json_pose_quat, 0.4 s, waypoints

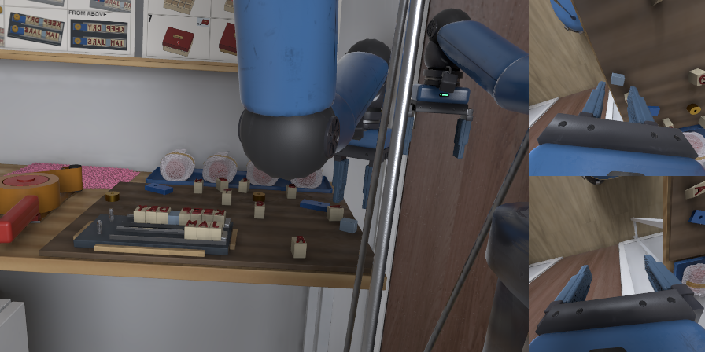R 571 -93 136, 0 0 -100, 0 100 0, 94. L 434 70 69, 0 0 -100, 44 90 0, 41. Base. Camera -300 190 288, 97 4 -25, 6 -100 6
{"right": {"position": [0.571, -0.093, 0.136], "rotation": [0.000, 0.000, -1.000, 0.000], "gripper": 0.094}, "left": {"position": [0.434, 0.070, 0.069], "rotation": [0.002, 0.224, 0.975, 0.001], "gripper": 0.041}, "base": [0.000, 0.000, 0.000]}

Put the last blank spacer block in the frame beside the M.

{"right": {"position": [0.571, -0.093, 0.137]}, "left": {"position": [0.434, 0.070, 0.035]}}
